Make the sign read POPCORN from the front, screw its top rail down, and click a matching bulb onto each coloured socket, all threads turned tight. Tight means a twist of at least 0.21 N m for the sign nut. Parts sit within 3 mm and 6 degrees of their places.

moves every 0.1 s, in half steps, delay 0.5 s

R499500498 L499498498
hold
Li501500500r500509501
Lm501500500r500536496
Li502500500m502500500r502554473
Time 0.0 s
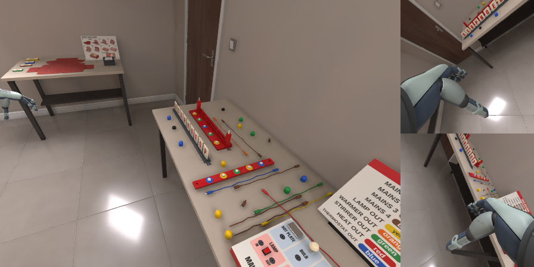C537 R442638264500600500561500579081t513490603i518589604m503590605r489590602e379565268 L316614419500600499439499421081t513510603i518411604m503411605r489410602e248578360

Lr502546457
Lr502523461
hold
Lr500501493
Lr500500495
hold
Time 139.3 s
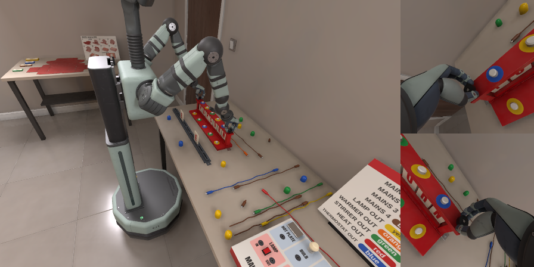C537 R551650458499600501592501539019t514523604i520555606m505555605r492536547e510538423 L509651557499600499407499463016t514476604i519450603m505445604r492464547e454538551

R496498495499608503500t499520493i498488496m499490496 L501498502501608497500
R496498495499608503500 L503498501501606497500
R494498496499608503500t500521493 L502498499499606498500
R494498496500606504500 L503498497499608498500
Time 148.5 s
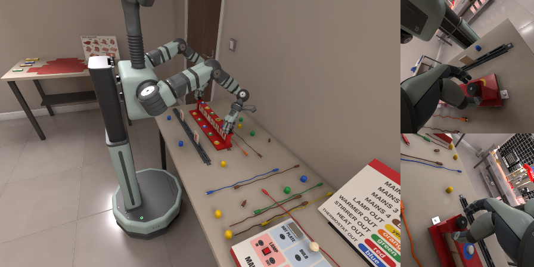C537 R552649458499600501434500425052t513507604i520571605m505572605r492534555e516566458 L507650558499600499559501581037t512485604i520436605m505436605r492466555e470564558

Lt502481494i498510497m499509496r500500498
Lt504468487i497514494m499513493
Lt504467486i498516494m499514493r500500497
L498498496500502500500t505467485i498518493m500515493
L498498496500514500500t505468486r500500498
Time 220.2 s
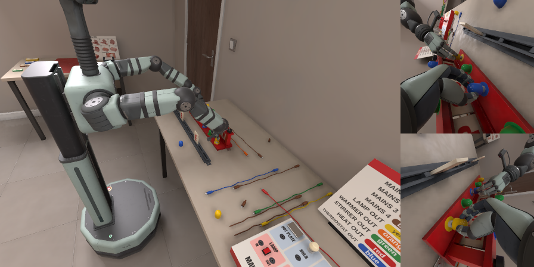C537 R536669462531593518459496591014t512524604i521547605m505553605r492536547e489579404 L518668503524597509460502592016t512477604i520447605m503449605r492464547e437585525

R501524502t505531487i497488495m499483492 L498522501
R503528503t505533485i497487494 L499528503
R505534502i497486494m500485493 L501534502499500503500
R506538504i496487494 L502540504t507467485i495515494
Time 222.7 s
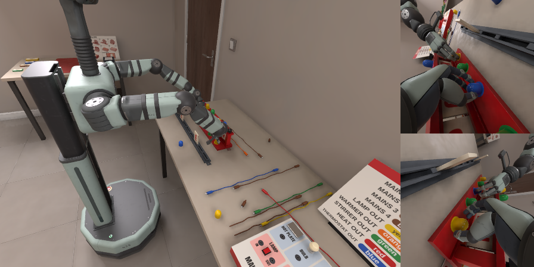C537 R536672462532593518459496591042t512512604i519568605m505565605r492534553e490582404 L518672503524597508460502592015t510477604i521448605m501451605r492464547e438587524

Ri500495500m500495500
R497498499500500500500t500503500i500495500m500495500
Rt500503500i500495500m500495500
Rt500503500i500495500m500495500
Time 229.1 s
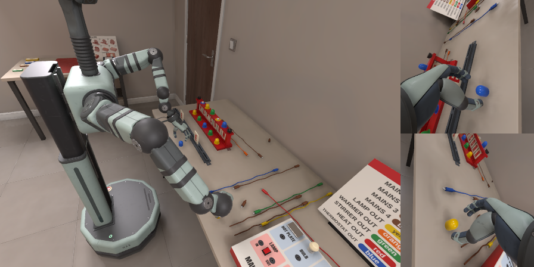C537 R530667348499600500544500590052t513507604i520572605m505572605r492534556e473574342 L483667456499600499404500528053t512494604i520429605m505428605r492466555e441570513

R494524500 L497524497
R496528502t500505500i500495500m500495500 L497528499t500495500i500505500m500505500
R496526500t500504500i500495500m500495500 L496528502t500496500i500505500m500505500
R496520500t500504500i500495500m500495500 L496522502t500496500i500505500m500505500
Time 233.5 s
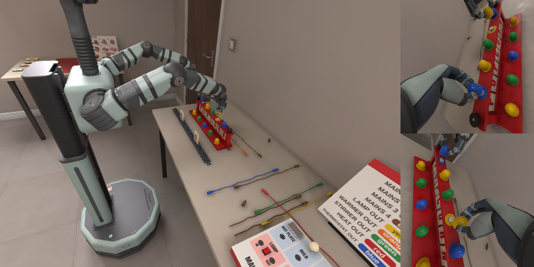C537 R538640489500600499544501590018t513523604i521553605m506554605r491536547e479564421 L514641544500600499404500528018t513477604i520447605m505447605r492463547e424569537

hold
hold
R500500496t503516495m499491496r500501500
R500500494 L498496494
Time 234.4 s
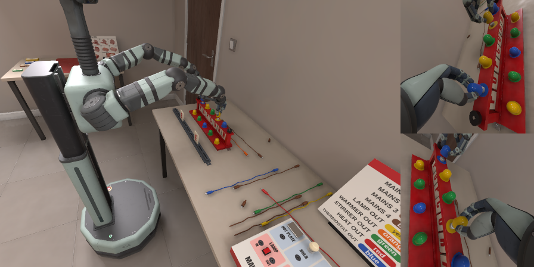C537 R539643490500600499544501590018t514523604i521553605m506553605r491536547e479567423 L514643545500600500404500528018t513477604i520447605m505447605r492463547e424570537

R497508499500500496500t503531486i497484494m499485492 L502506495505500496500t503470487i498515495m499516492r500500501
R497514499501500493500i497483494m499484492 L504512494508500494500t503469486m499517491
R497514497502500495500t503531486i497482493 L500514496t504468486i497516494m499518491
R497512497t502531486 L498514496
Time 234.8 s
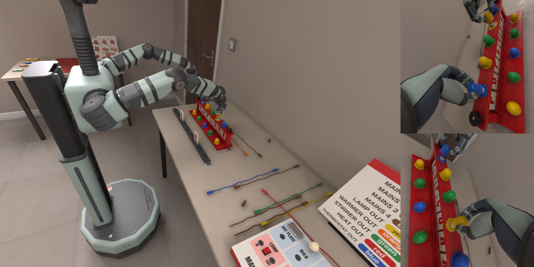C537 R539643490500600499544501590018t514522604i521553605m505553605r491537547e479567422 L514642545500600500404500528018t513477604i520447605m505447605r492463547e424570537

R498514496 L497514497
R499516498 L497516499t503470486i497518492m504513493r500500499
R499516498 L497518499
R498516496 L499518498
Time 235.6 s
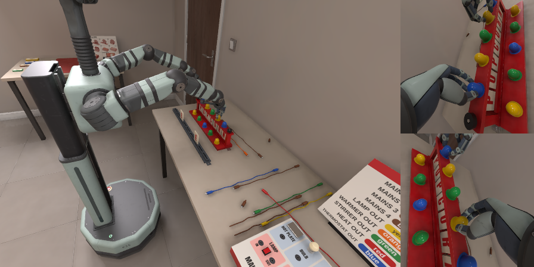C537 R539648490504600500544498590017t515524604i518554605m503552605r491537547e480569423 L515647544503600503404502528014t513475604i521447605m500452604r492463547e425572537

Rt502531486i497482493 L500540500
hold
hold
R499518498 L498518496
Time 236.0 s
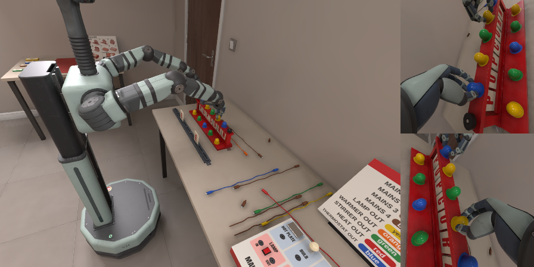C537 R539649490506600501544496590017t514524604i520553605m503552604r491537547e480571424 L515648544505600504404504528014t513476604i521447605m500452603r492463547e426574537

R499500498t502527489i498484494m502487494 L498500494t502472489i496514496m503510496
R499496498t501524491i498486495m502489495 L500494494t501476491i497513496m503509496
R497494497t501522493i498487496m501490496 L497492493t501478492i497512496m503508496
Rt500521493i498489496m500491496 Lt500479493i497511496m502508496
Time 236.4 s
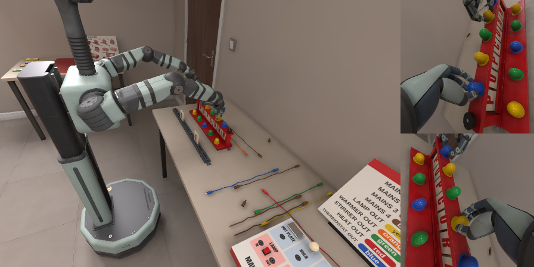C537 R539649490506600502544496590017t514523604i520553605m503552604r491537547e480572424 L515648545506600504404504528014t514476604i521447605m501452603r492463547e426575537

Rt500520494i498489497 Lt499481493m501508496
Rt501520494i499490497 L498494490t499482494i497510497
Rt501519494i499491497m500492496
Lm501507496
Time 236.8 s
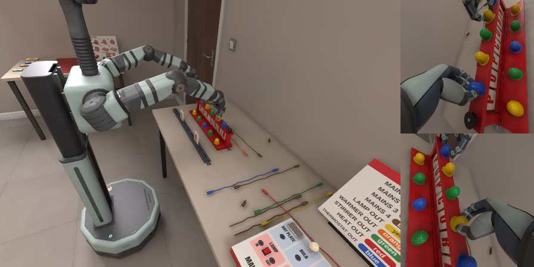C537 R539648490504600500544499590017t514523604i520553605m505552605r491537547e480569423 L515648545503600503404502528015t515476604i522446605m503451605r492463547e425572537

Rm500492497 Lt498483494
Rt502518495
Li498509498m501507497
R496496495
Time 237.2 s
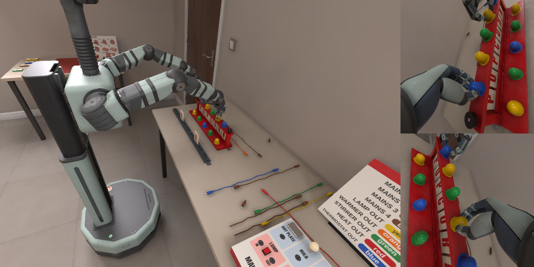C537 R539648490504600500544499590018t514522604i520553606m505553605r491537547e479569423 L515648545503600504404502528016t515476604i521445605m504450605r492463547e425572537

Lt499484495
Rt503518494 Li498509497
hold
hold
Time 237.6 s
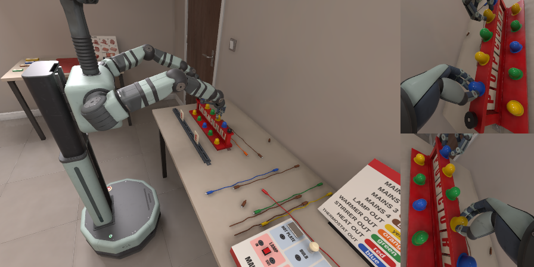C537 R539648490504600500544499590018t514522604i521553605m505553605r491537547e479568423 L515648545503600504404502528016t515476604i521445605m504450604r492463547e425572537

R497490497
R496480495
R496474495
R498478494
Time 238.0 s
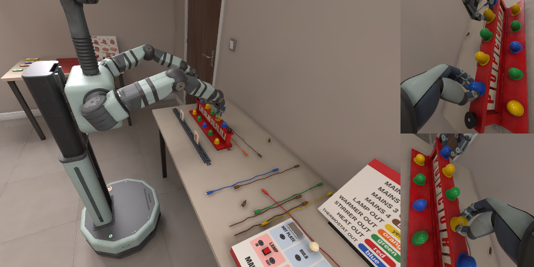C537 R539648490504600500544499590018t515523604i521553606m505553605r491537547e479568423 L515647545503600504404502528016t515476604i521446606m504450605r492463547e425572537

R498486496
hold
hold
hold
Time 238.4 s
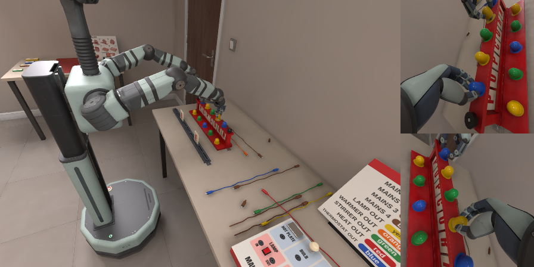C537 R539644490504600500544498590018t515523604i521554606m505553605r491537547e479566423 L515647545503600503404502528016t515476604i522446605m504450605r492463547e425572537

R498506494 Li498507498
R500512494502500499500
R500512494
R498512496
R498510496
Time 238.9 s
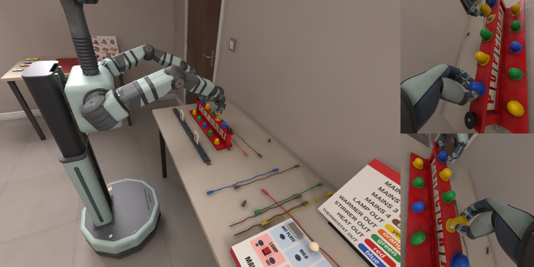C537 R539643490504600500544499590018t515523604i521554606m505553605r491537547e479565422 L515647545503600504404502528016t515476604i522446605m504450605r492463547e425572537

R498508496
R498506494
R496506495
hold
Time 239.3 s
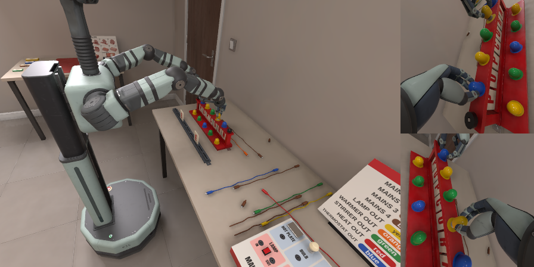C537 R539645490504600500544498590018t515523604i521554606m505553605r491537547e479567422 L515647545503600504404502528016t515476604i522446605m504450605r492463547e425572537

R498502496
R498500496
hold
hold
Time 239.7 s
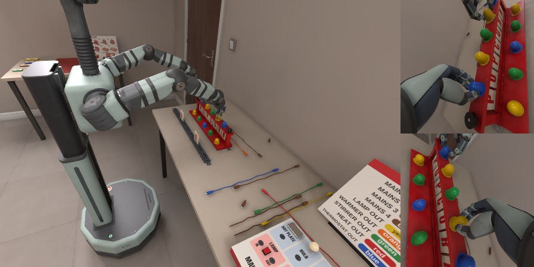C537 R539648490504600500544498590018t515523604i521554606m505553605r491537547e480568423 L515647545503600504404502528016t515476604i522446605m504450605r492463547e425572537

Rt501509498i499495499m500495498
R497496497t500499500i500499500m500499500
Ri500501500m500501500
hold
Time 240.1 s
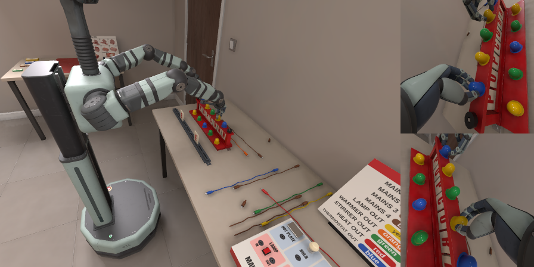C537 R539648490504600500544498590018t515523604i521554606m505553605r491537547e480568423 L515647545503600504404502528016t515476604i522445605m504450605r492463547e425572537

Rt500500499i500501500m500502500
Rt500499500i500501500m500502500
Rt500496500i500506500m500506500
R498498494t499492500i499509499m500509499r500499504
Rt498493500m500509499
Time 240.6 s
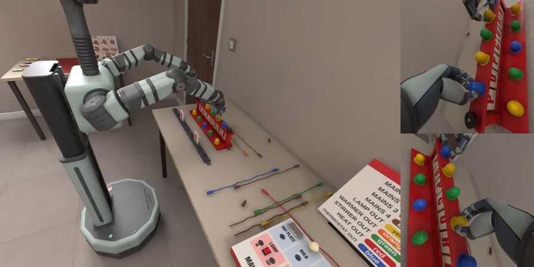C537 R539648490504600500544498590021t516521604i521555606m505554605r491537547e480568423 L515647545503600504404502528016t515476604i522445605m504450605r492463547e425572537

Rt498496500m500506500r500499504
Rt498504500i500497500m500498500r501498506
R498496496500500504500t499507500
R498496496497500508500t499506500m500495500
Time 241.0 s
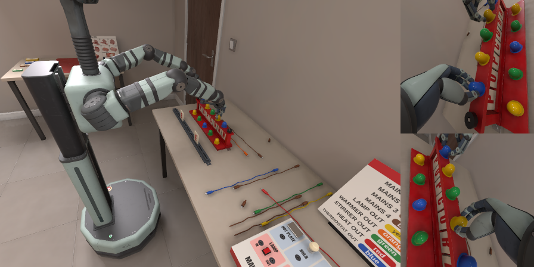C537 R539648490504600500544498590029t515518604i521560606m505559605r491536547e480568423 L515647545503600504404502528016t515476604i522445605m504450605r492463547e425572537

Rt500505500i500495500m500496500
Rt500504500i500495500m500496500
Ri500495500m500496500
Rt500503500i500495500m500496500
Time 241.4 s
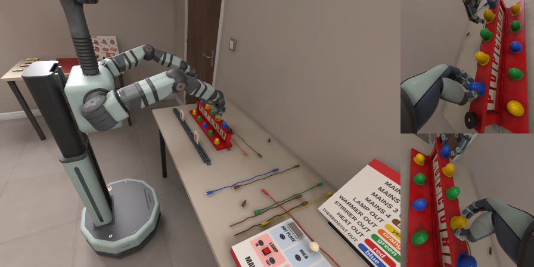C537 R539648490503600500544499590032t513517604i520561605m505562605r492534554e480569423 L515647545503600504404502528016t515476604i522445605m504450605r492463547e425572537

Rt500499500i500495500m501496500
Ri499500500m501496500
Rm500496500
Rt500503500i499497500m500499500
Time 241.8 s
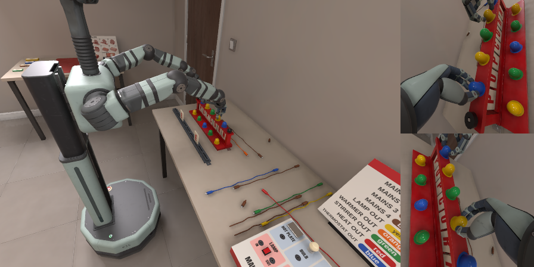C537 R539648490500600499544501590022t513522604i520556605m505557605r492534555e480570423 L515647545503600504404502528016t515476604i522445605m504450605r492463547e425572537

Rt501510498i500493499m499497499r500500499
Rt501511497i500493498m500497498r500500497
Rt501512497i499493498m500495498
Rt501512497m500495498
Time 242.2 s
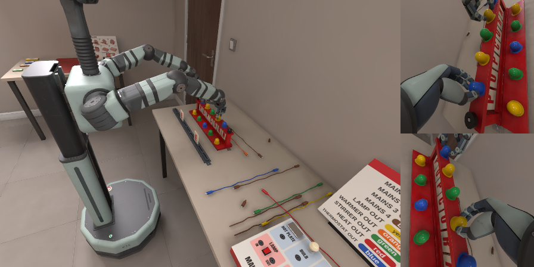C537 R539648490501600499544501590021t513520604i520555606m506553605r492534555e480570423 L515647545503600503404502528016t515476604i522445605m504450605r492463547e425572537

Rt501514496i498491497m500494497r500500498
Rt502522492i498487495m499490495r500500498 Lt500483495i498506498m500508496
Rt503525491i498486495m499489495r500500498
R498504494t503526491i498485495m499488495r500500498
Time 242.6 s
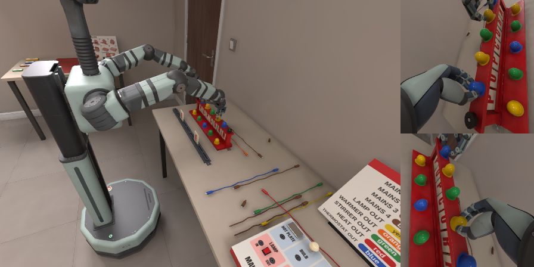C537 R539648490501600499544501590018t513522604i520553606m505553605r492534553e480570423 L515647545503600504404502528016t515476604i522445605m504450605r492463547e425572537

R498512494t504526490m500487494r500500498
R495520493t504528488i497484494m500487494r500500498
R495526493t505531486i497483493m500486493r500501498
R495532493499500503500t505532486
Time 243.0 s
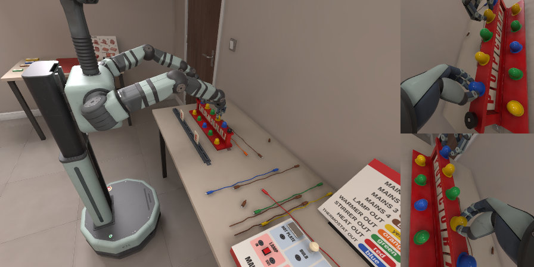C537 R539648490501600499544501590017t512523604i520553605m505553605r492534551e480570423 L515647545503600503404502528016t515476604i521445605m504450605r492463547e425572537

R494536492t504532486
Rr499501499 Lt501485495i499508498
hold
hold
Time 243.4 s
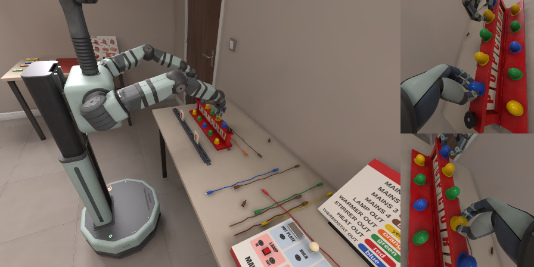C537 R539648490502600500544499590017t512523604i520552605m505552604r492534549e480570423 L514647545503600504404502528016t514475604i521445605m503449605r492463547e425572537

R493516494t504528489i496486495m500488495r500501499
R496500495t504525491i497487496m500489496
R496496495t504522492i497488496m500490496
R496494495t504521493i498488496
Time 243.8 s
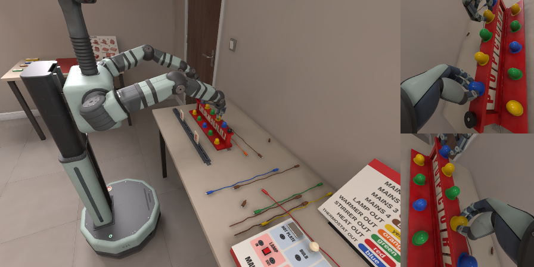C537 R539648490502600501544499590016t511523604i521552605m505552604r491535547e480571423 L514647545503600504404502528016t514475604i522444605m503449605r492463547e425572537

Rt504519494i497489496m499490496
Rt504518494m499491496
Rt504518495
Rt504517495i498490496
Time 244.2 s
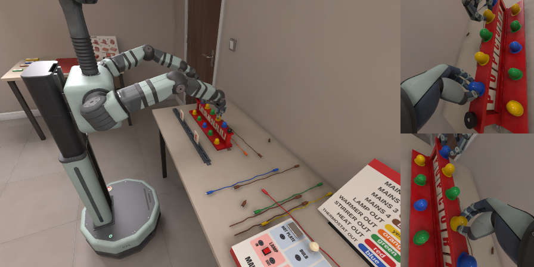C537 R539648490500600499544501590017t511524604i521553606m505553605r491536547e480570423 L515648545503600503404502528016t515476605i522445605m503450604r492463547e425572537

R498496496t503517495m500492496
R498488496i498490497
R496478495m500493497
R496474495
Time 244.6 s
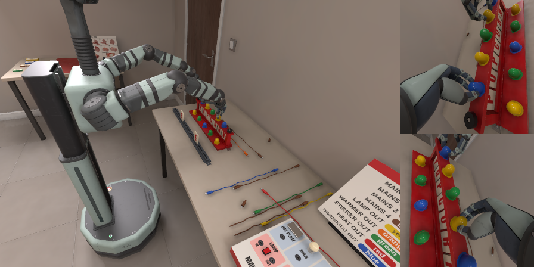C537 R539648490500600499544501590017t511523604i520553606m504553605r491536546e480569423 L515647545503600503404502528016t515476605i522445605m503450604r492463547e425572537

R498478496
R498486496
hold
Lt502484495i498506499
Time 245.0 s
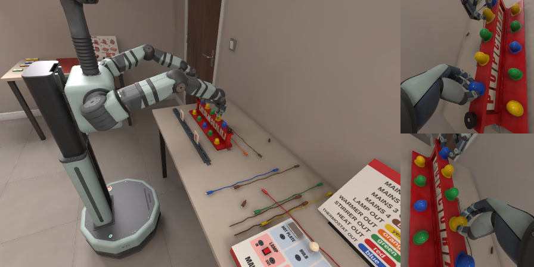C537 R539645490500600499544501590017t511523604i520553606m504553605r491536546e480568423 L515647545503600503404502528016t515476605i522445605m503450604r492463547e425572537

hold
Rt502516495
R497506497504500498500
R497512497505500496500
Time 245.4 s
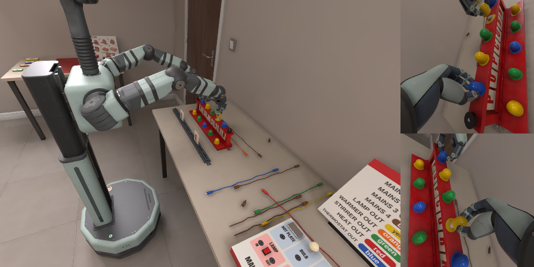C537 R539642490500600499544501590017t511523604i520553606m504553605r491536546e479566422 L515647545503600503404502528016t515476605i522445606m503450605r492463547e425572537

R498514494
R498512494
R498510496
R498508496
R498506496
R497504497
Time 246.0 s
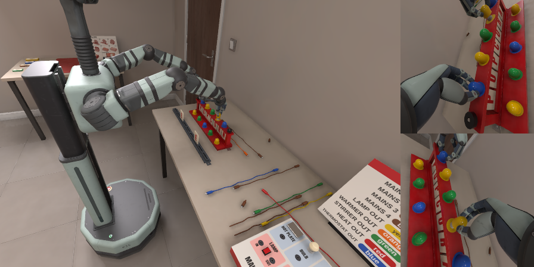C537 R539644490502600501544498590017t511523604i520553606m504553605r491536546e479567422 L515647545503600503404502528016t515476605i522445606m503450605r492463547e425572537

R497502497t501516496
hold
R498500496
hold
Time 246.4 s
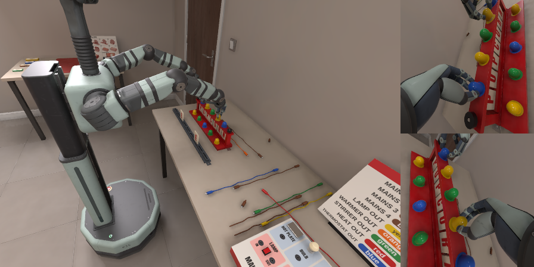C537 R539647490502600501544498590017t511523604i520553606m504553605r491536546e480569422 L515647545503600503404502528016t515476605i522445606m503450605r492463547e425572537

hold
R498498494t502513497i499493498m500495498
R498496494t501504499i500498499m500498499
Rt500499500i500501500m500501500
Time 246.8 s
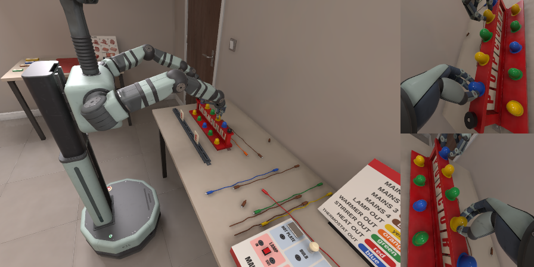C537 R539648490502600501544498590017t510523604i520553606m504553605r491536546e480569423 L515647545503600503404502528016t515476605i522445606m503450605r492463547e425572537

hold
Rt500499500i499501500m500501500
Rt500499500m500501500
Rt500497500i500503500m500503500
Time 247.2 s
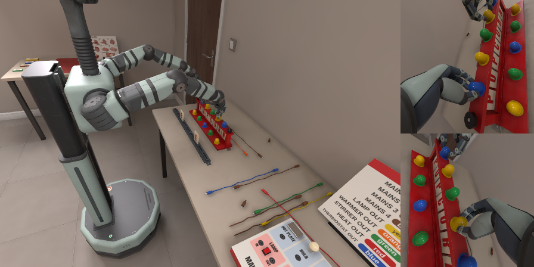C537 R539648490502600501544498590017t510523604i520553606m504553605r491536546e480569422 L515647545503600503404502528016t515476605i522445606m503450605r492463547e425572537

Rt501494500i500509500m500507500r500499502
Rt502492500i500511499m500509500r500498505
Rt502495500i500508500m501508500r500498506
Ri500503500r500498505
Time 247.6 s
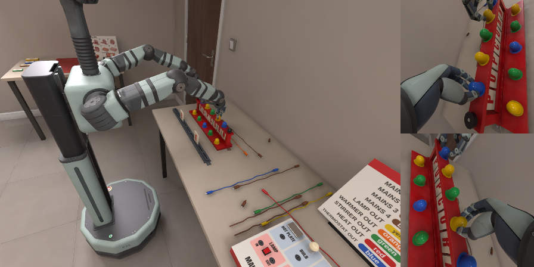C537 R539648490502600501544498590021t510521605i520555606m504554605r491536546e480569422 L515647545503600503404502528016t515476605i522445606m503450605r492463547e425572537

Rt501505500i500497500m501498500r500499505
R497498497499500503500t501507500i500494500m500495500
R497498497497500503500i500494500
R497498497497500503500t500505500i500495500m500495500
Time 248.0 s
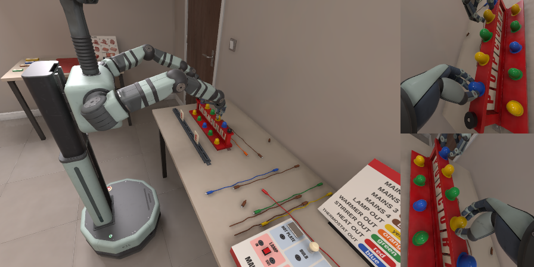C537 R539647490502600501544498590035t511515605i520563605m504562605r491535549e480569422 L515647545503600503404502528016t515476605i522445606m503450605r492463547e425572537

Rt500504500i500494500m500495500
Rt500504500i500494500m500495500
Rt500504500i500494500m500495500
Rt500499500i500498500m500495500
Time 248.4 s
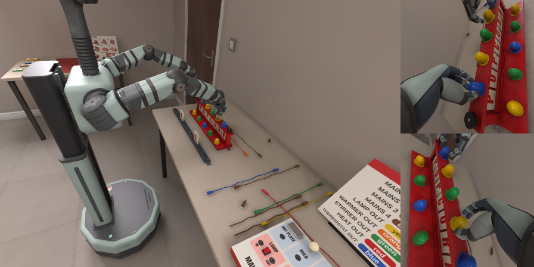C537 R539647490501600500544499590030t512518605i520561605m505561605r491533555e480569423 L515647545503600503404502528016t515476605i522445606m503450605r492463547e425572537

Rt500504499i499497499m500499499
Rt501511497i499495498m500497498r500501498
Rt502519494i499492497m500495497r500500497
Rm500493497
